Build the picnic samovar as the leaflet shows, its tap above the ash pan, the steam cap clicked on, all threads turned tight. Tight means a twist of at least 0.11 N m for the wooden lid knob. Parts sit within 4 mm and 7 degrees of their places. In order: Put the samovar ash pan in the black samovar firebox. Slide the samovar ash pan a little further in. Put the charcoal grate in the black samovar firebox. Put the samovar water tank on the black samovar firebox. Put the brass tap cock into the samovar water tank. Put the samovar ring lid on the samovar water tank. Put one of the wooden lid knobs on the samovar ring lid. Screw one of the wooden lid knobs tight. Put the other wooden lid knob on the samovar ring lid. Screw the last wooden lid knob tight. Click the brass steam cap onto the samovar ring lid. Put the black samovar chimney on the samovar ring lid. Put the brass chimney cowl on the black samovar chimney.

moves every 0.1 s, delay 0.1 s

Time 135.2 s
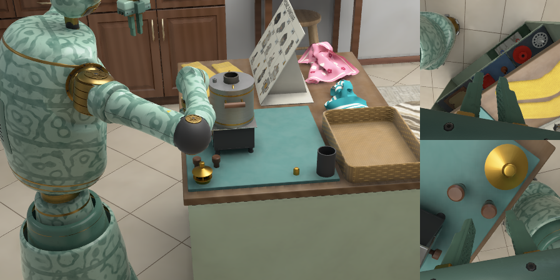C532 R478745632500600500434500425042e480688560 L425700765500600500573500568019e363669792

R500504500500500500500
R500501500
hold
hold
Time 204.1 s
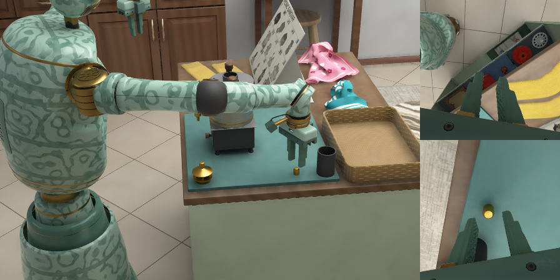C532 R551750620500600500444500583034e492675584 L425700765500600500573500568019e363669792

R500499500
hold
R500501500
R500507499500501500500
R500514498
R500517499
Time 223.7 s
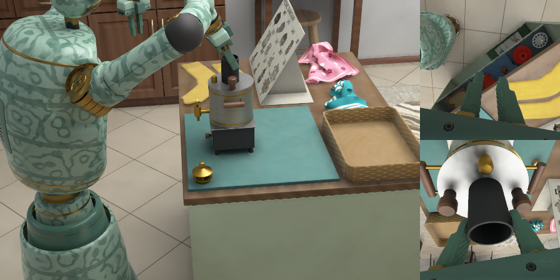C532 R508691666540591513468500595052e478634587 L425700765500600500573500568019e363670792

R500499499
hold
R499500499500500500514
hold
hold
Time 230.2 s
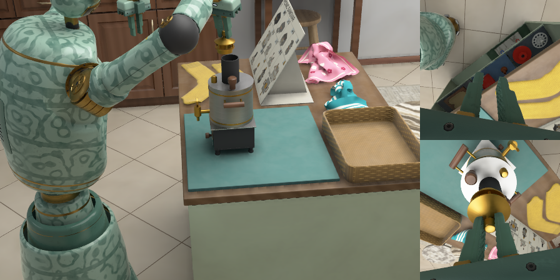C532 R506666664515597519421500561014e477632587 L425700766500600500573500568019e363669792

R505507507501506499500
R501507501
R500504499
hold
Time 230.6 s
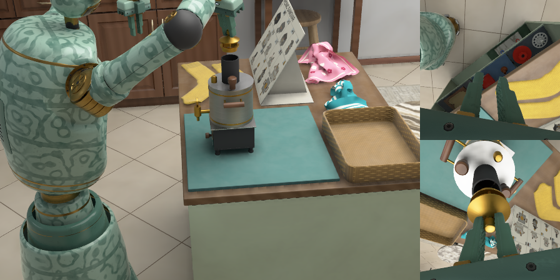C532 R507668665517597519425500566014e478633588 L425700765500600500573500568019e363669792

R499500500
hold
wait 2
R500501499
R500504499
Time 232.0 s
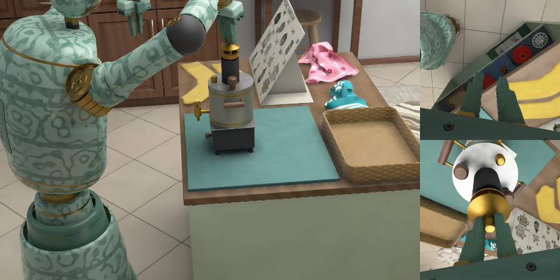C532 R507674665517597519424500565014e479635587 L425700765500600500573500568019e363669792

R499505500
R500505499
R500504499
R499504500
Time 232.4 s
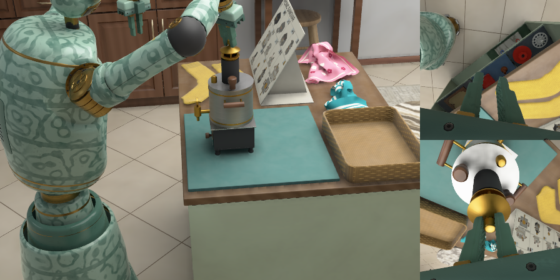C532 R507676665517597519424500565014e480636586 L425700765500600500573500568019e363669792

R499504500
R499504500
R499499500
R500499499
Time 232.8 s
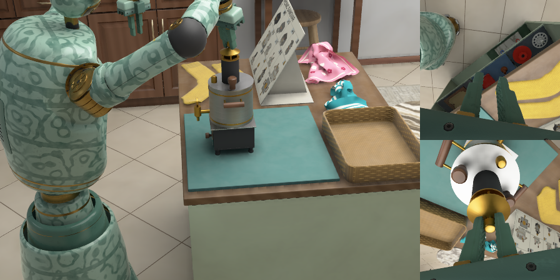C532 R507677665517597519424500565014e480636586 L425700765500600500573500568019e363669792

hold
hold
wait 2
R499499500500500500516
hold
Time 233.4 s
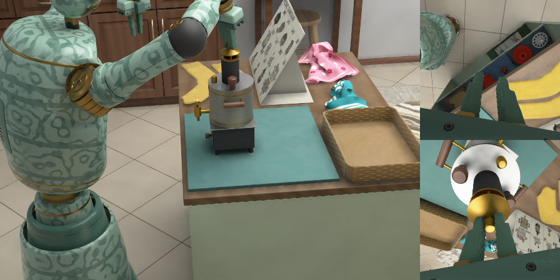C532 R507677665517597519424500565014e480637586 L425700765500600500573500568019e363669792

hold
hold
R500500500
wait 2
R499490499
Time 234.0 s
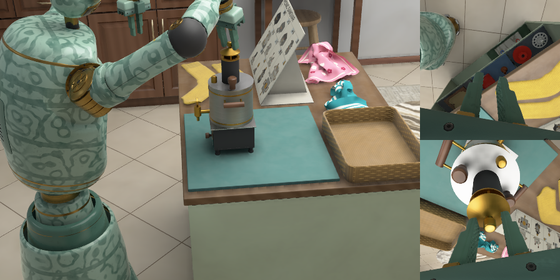C532 R507677665517597519424500565030e480637586 L425700765500600500573500568019e363669792

R498482497
R493484489498500501500
R488491479497500503500
R483500465496500504500
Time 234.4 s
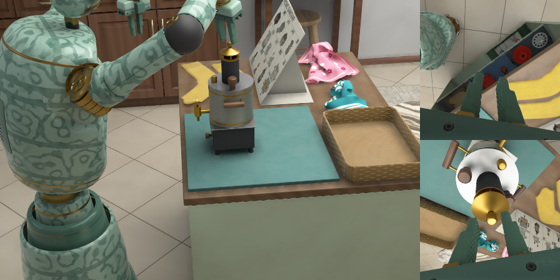C532 R505671661515597517424500565030e477634584 L425700766500600500573500568019e363669792

R480509452495500504500
R481520447495500504500
R484529449495500505500
R489536451494501505500
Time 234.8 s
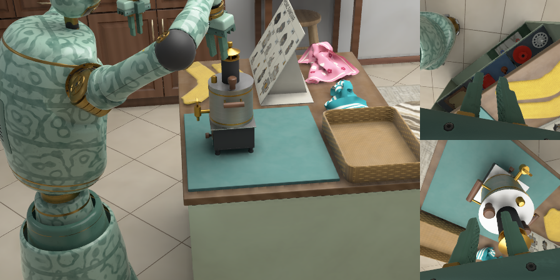C532 R497679639509599511424500565030e473640566 L425700765500600500573500568019e363669792

R492540453493501505500
R493540456494500505500
R493537458495500505500
R494528466496500504500
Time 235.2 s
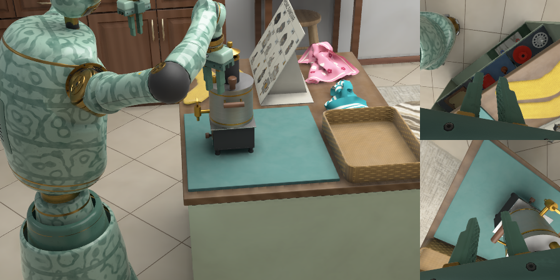C532 R494697618501600502425500566030e468654551 L425700765500600500573500568019e363669792

R495518476497500503500
R497509488
R498503496499500500500
hold
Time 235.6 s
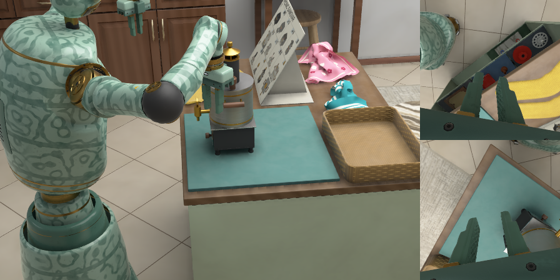C532 R493701613500600500425500566030e466658547 L425700765500600500573500568019e363669792

R500499500
hold
hold
hold
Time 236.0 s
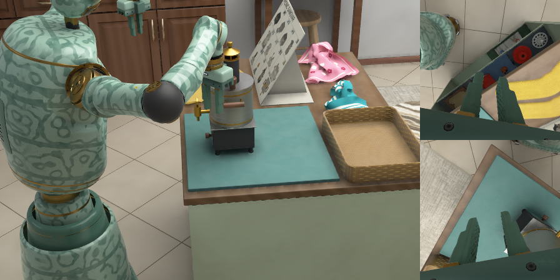C532 R493701613500600500425500566030e466658547 L425700765500600500573500568019e363669792

hold
hold
hold
hold
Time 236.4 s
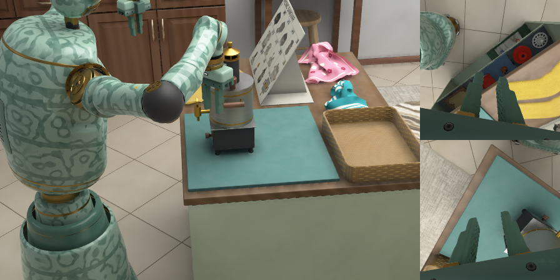C532 R493701613500600500425500566030e466658547 L425700765500600500573500568019e363669792

done
